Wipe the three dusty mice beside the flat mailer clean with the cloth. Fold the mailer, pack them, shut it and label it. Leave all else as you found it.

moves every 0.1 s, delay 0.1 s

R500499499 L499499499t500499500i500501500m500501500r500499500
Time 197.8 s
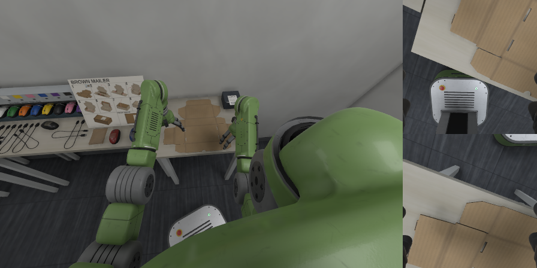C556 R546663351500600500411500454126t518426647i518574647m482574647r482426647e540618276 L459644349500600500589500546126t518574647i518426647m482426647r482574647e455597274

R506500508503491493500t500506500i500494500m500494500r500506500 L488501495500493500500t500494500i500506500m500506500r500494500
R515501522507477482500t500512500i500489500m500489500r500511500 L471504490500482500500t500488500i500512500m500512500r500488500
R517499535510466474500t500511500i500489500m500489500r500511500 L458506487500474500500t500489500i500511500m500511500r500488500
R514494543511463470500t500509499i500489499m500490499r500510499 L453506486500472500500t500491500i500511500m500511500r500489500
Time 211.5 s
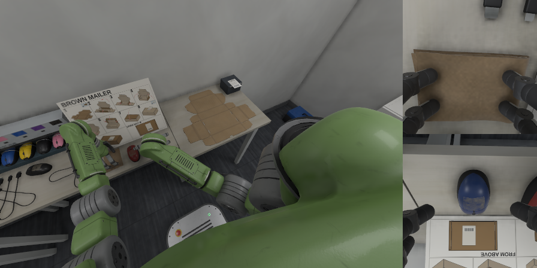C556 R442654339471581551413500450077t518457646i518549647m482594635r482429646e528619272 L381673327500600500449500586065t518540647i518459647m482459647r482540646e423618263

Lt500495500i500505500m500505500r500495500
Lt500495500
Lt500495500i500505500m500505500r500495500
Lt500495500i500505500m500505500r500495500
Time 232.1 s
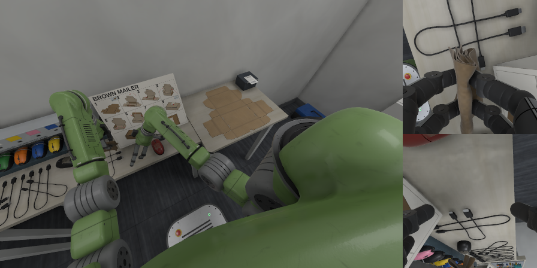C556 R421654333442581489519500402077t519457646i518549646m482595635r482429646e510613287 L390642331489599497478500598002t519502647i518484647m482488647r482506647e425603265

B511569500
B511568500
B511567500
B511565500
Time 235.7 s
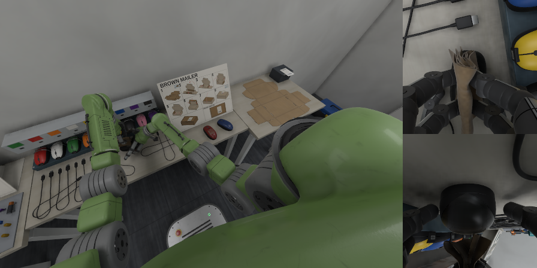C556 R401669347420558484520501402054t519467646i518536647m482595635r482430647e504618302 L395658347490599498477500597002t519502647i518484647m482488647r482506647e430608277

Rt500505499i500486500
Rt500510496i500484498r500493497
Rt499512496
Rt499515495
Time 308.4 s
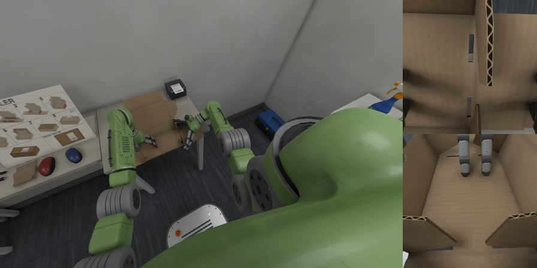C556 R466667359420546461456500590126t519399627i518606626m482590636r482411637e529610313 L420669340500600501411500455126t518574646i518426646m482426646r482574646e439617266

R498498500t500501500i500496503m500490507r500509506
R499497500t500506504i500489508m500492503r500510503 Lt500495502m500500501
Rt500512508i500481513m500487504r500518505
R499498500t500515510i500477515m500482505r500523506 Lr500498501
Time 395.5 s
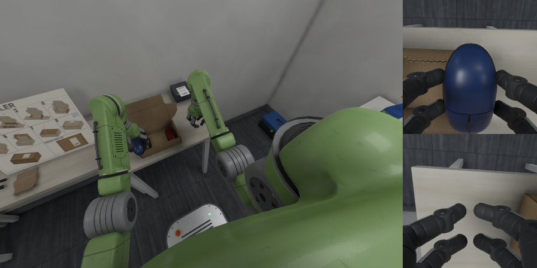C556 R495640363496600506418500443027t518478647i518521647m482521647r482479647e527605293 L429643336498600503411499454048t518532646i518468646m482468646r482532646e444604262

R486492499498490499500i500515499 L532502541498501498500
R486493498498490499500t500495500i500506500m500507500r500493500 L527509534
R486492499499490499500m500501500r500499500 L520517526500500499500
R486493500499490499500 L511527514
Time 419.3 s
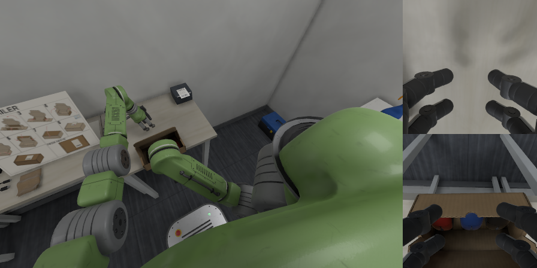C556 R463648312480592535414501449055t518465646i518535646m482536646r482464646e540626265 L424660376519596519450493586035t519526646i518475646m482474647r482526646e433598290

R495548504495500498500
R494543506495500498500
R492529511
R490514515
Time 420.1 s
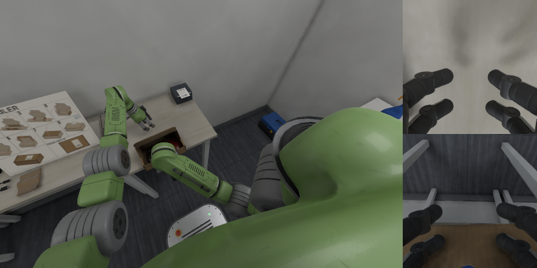C556 R459667318483594529414500449055t518465646i518535646m482536646r482464646e536630267 L424660376519596519450493586035t519526646i518475646m482474647r482526646e433598289

R497499505
R493499512500501500500 L500498498
R490499518 L498488495500501500500
R489500519500502500500 L497478491500502500500
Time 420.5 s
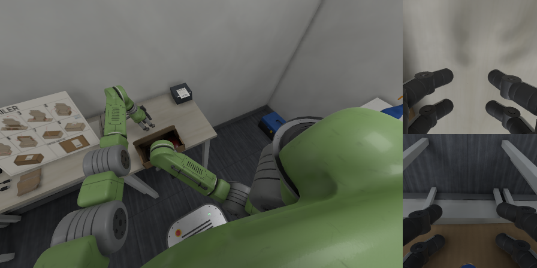C556 R456667322483594529413500450055t518465646i518535646m482536646r482464646e532630269 L424659375519596519450493587035t519526646i518475646m482474647r482526646e433598289

R489500519 L500470485500502500500
R490499516 L505469479
R493499512500501500500 L511468474500501500500
R496499507 L515470472
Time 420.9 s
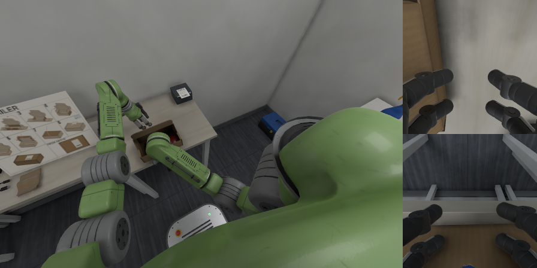C556 R453667329484594529413500452055t518465646i518535646m482536646r482464646e526629273 L426646368519596519452492587035t519526646i518475646m482474647r482526646e434600283

R498499503 L515479473
L513489478
L509498485
L505502491
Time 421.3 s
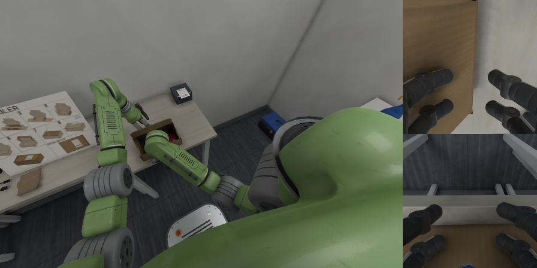C556 R452667330484594529412500452055t518465646i518535646m482536646r482464646e525629274 L430641359519596519452492588034t519526646i518475646m482474647r482526646e437603276

L503505494
R502499498 L503505494
R507496487499500499500 L503506493i500498500
R513492476497500498500 L504507492
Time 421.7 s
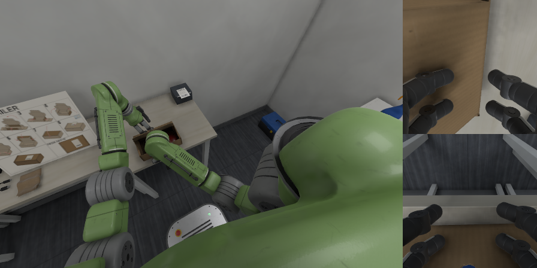C556 R453666328485595528412500452055t518465646i518535646m482536646r482464646e527629273 L432643357520596519452493588034t519526646i518476646m482474647r482526646e438605273

R516486472496500498500 L504509492i500497501
R515480475496500497500 L504509492
R511472483496500498500 L504511493
R506466492496500498500e493485504 L504511494i500496501
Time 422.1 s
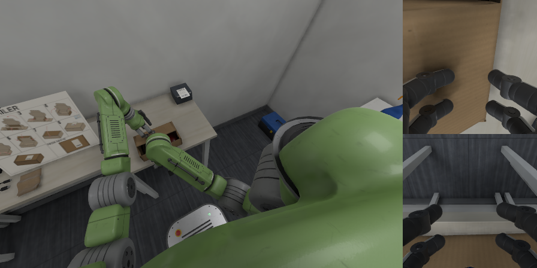C556 R458659319487596523412500452055t518465646i518535646m482536646r482464646e530625271 L433647354520596518452493588033t519526646i518477646m482474647r482526646e439608271

R502464500e487485507 L503511495
R500466504498500498500 L503511495i500494501
R497474510 L502510496i500494502
R495482513 L502507497i500493502
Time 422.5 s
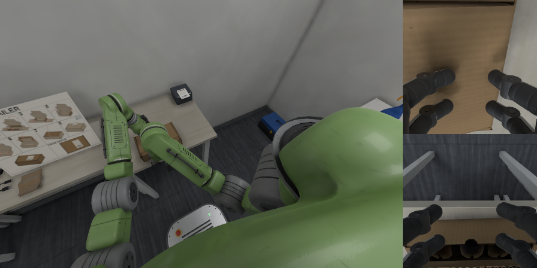C556 R459647320489597520412500452055t518465646i518535646m482536646r482464646e526620273 L434652353520596518452493588033t519526646i518477646m482474647r482526646e440611269

R496490510 L501505498
L501504498i500492502
hold
Li500490503
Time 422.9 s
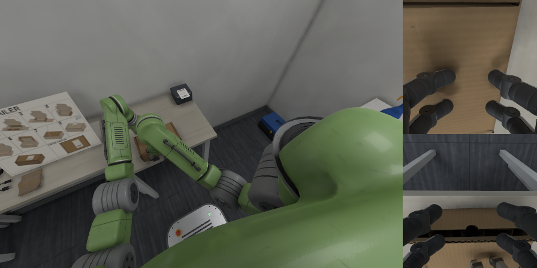C556 R458644323489597520413500452055t518465646i518535646m482537646r482464646e523618275 L434653353519596518452493588032t519526646i518478646m482474647r482526646e440612269

hold
Rm500498500 Li500489503
R500499501
R499496504499500500500 Li500488503
R498494508498499499500
R496497511m500497500 Li500487503
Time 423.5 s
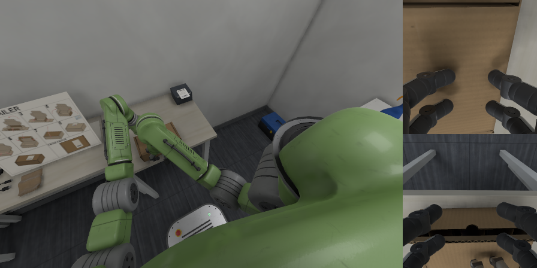C556 R457644324490598519413500451055t518465646i518535646m482537647r482464646e522617277 L434653353519596519452493588033t519526646i518477646m482474647r482526646e440611269

R495503512 Li500487503
R495509510 Li500487503
R497513506
R501515500
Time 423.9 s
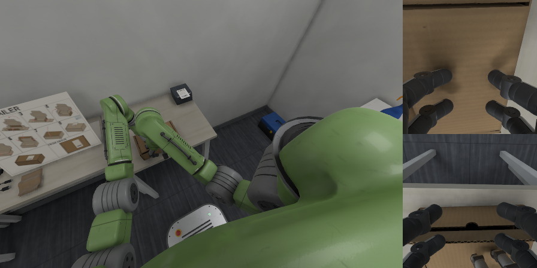C556 R455646328490598518413500450055t518465646i518535646m482534647r482465646e520618279 L434653353519596518452493588039t519526646i518471648m482474647r482526646e440612269

R503513495m500501500 Li500494501
R504512492 Li500496500
R504512492 L500499500i500498500
R504511493 L497493506500499500500i500499499
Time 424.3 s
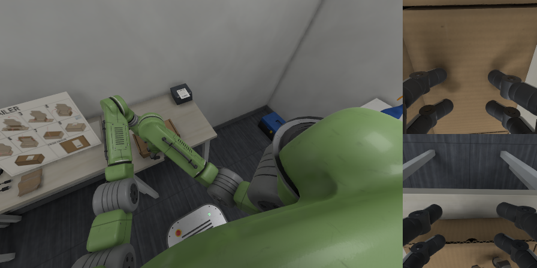C556 R456651326490598518413500451055t518465646i518535646m482534646r482465646e522621277 L434653353520596518452493588042t519526646i518468648m482474647r482526646e440612269

R503509494 L492487514i500501499
R502508496 L485489526i500506499
R502507497 L480496535i500507499
R502506498 L478501539
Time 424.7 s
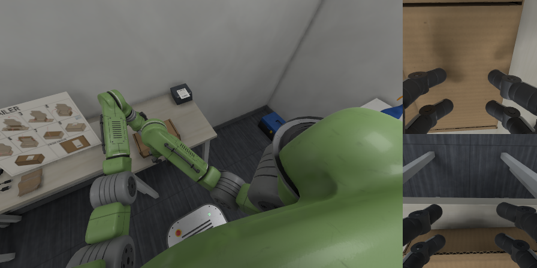C556 R457655325490598518413500451055t518465646i518535646m482535646r482465646e524623275 L430650360520596518452494587040t519526646i518470647m482474647r482526646e436605278

R501505498 L479503537501499501500
R501506498 L486510525
R501506497 L493518512
R502507497 L499523501
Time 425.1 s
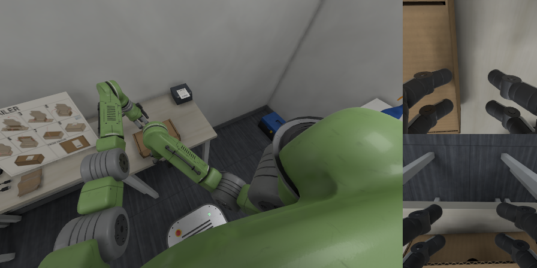C556 R458658324490598518413500451055t518465646i518535646m482535646r482465646e526624274 L423654373519597517451494587036t519526646i518474647m482474647r482526646e432598287

R501509498 L501523497
R500515499 L502520496
R500519501 Li500490503m500499500
R499523502 L501515497i500487504
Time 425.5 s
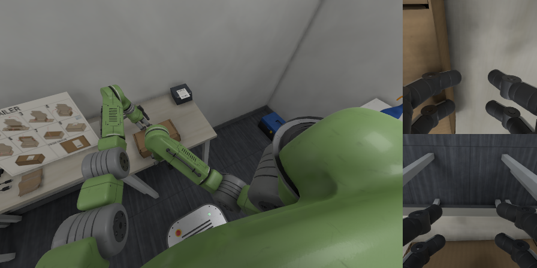C556 R458663324490598518413501451055t518465646i518535646m482535646r482465646e526627275 L422657374519596519451492587026t519526646i518484643m482477646r482526646e432599289

R499522502 Li500485505m500496501
R499515501 Li500483505
Li500481505m500495501
Li500480505
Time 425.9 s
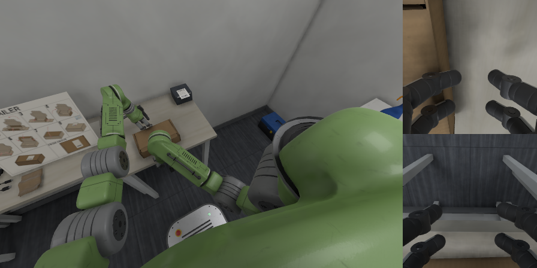C556 R458670324490598518413500451055t518465646i518535646m482535646r482465646e527629274 L422658374518597518451493587026t519526646i518483644m482477646r482526646e432598289

Li500478506
R501496500 Li500476506m500495501
R501480500 L503513494i500475505
R501462501500499500500 L503512494i500474505
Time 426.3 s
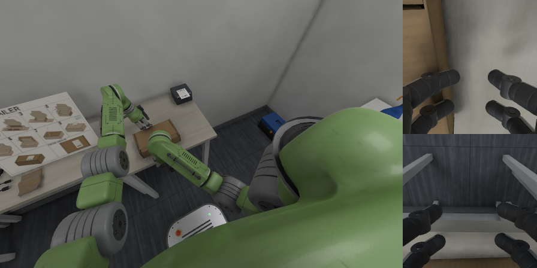C556 R458669324490598518413500451055t518465646i518535646m482535646r482465646e527628274 L422657375518597518451493587029t519526646i518481645m482475646r482526646e432598289

R501451502 Li500474504
R500451503500499500500 Li500474504
R497458507 Li500474503m500501500
R493467513 Li500474503m500502500
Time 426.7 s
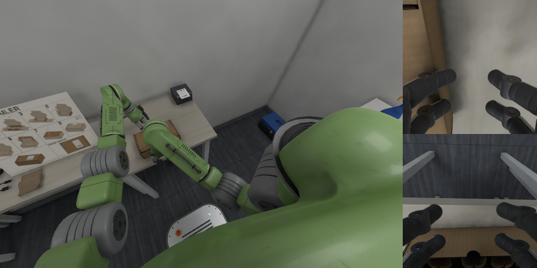C556 R458650325489598518414500449055t518465646i518535646m482535646r482465646e523619276 L422657374518597518451493587032t519526646i518477647m482472647r482526646e432598289

R490481518e482489516
R488494520e483496516 Li500476502
R491507515499500499500e488504511 Le501511495
R495515508
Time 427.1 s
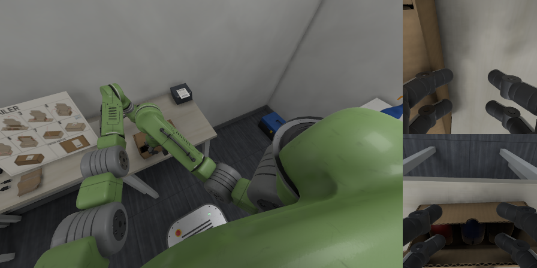C556 R454642333490598518414500449055t518465646i518535646m482535646r482465646e516615282 L422656374518597518451493587035t519526646i518475647m482474647r482526646e432597289

R500518500m500501500
R503516496
R504517493 Li500478501
R504519493 Li500483500
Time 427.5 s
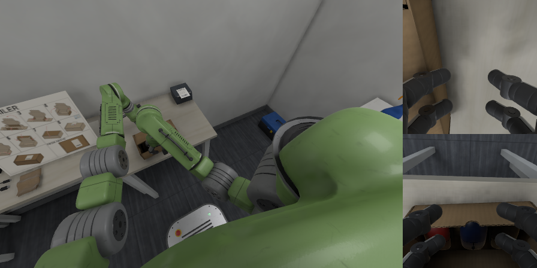C556 R454649333490598517414500449055t518465646i518535646m482536646r482465646e518620281 L422657374519597517451494587045t519526646i518465649m482474647r482526646e432598288

R504521493 Li500492499
R503522495 L501505498i500499499
R502523497 Li500504500m500501500
R502527498m500500501 Li500507500
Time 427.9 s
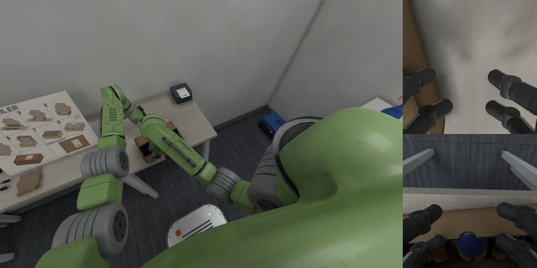C556 R455656331489598518414499449055t518465646i518535646m482535645r482465646e521623278 L422658373519597517451494587051t519526646i518458648m482474647r482526646e432598288

R503534500m500502503 Li500509500
R503540502m500503505 Li500509499
R502542506 Li500508499
R502541509m500507510r500502500 Li500506499
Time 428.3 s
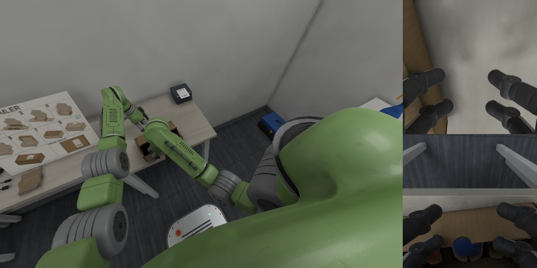C556 R452659333483596520414495450055t518465646i518535646m482531638r482462646e521626280 L422659374519597518451493587040t519526646i518470648m482474647r482526646e431599290

R499502503499500500500t500499500i500501500m500510512r500503501 L498503504499500500500i500504499
Rm500513515 Li500501500
hold
Rm500510505r500499500 Li500498500
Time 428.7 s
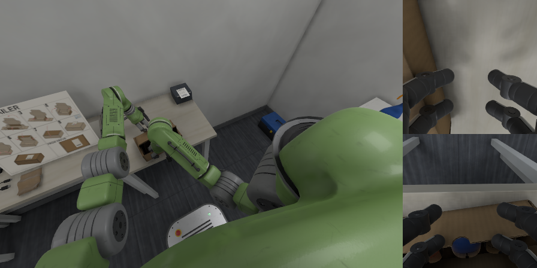C556 R452657332478595520414491449056t518464646i518536646m482533647r482464647e523626277 L422659373519597517451494587032t519526646i518477646m482474647r482526646e432598288

Rm500510504r500499500 Li500497500
R500509498m500510503 Li500496500
R500509498 Li500494501
R501508498m500511501
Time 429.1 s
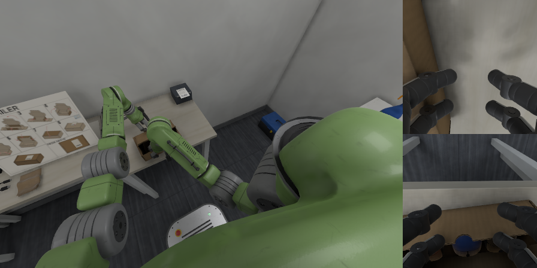C556 R452657332479596520414492449056t518464646i518536646m482533649r482464647e523626278 L422659374519597518451493587031t519526646i518479646m482475647r482526646e432599289

Rm500512501 Li500493501
R501506498499500496500m500512500 Li500493501
hold
R500504498m500511500 Li500493501
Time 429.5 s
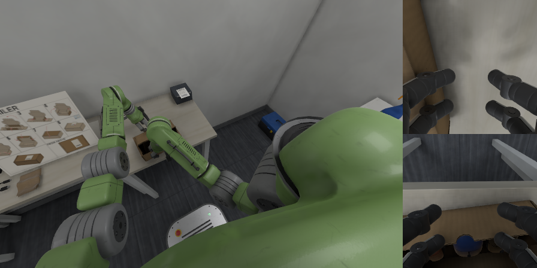C556 R453657332480596520414493450056t518464646i518536646m482537648r482464647e523625277 L422659373519597518451493587033t519526646i518477646m482475647r482526646e432599288

Rm500509500 Li500492501
R501502498 Li500492502
Rm500507499
R504498495500496495500 L500494500501496499500
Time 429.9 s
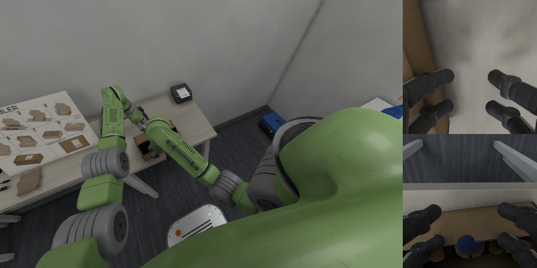C556 R453657331482596520414494450056t518464646i518536646m482540648r482464647e523625277 L422659373519597518451493587035t519526646i518475647m482475647r482526646e432599288

R508494490500492491500m500504499 L500487501501491499500i500494501
R515492482500493492500m500498500 L506478499501491499500i500497500
R519493476m500493500 L514474493i500503499
R519491476m500493500 L522474484i500505499
